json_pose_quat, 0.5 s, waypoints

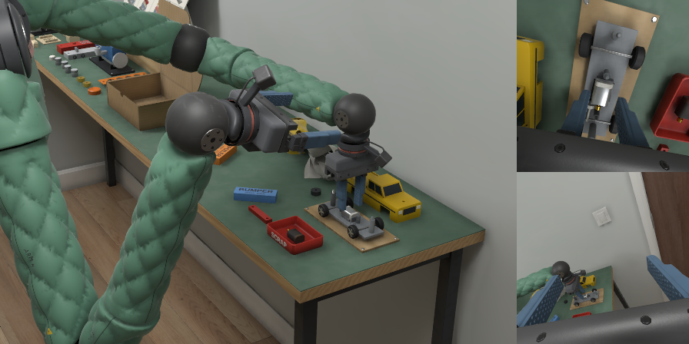R 537 -465 441, 92 33 -20, 29 -93 -21, 110. L 803 -75 59, 0 1 -100, -98 -20 -1, 34. Base. Camera 71 -1605 935, 29 85 -43, 95 -32 0
{"right": {"position": [0.537, -0.465, 0.441], "rotation": [0.174, -0.773, -0.049, -0.608], "gripper": 0.110}, "left": {"position": [0.803, -0.075, 0.059], "rotation": [0.004, -0.776, 0.631, 0.000], "gripper": 0.034}, "base": [0.000, 0.000, 0.000]}

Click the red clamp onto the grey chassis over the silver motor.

{"right": {"position": [0.536, -0.464, 0.442], "rotation": [0.173, -0.773, -0.049, -0.608]}, "left": {"position": [0.735, -0.031, 0.088], "rotation": [-0.038, -0.775, 0.629, -0.048], "gripper": 0.030}}
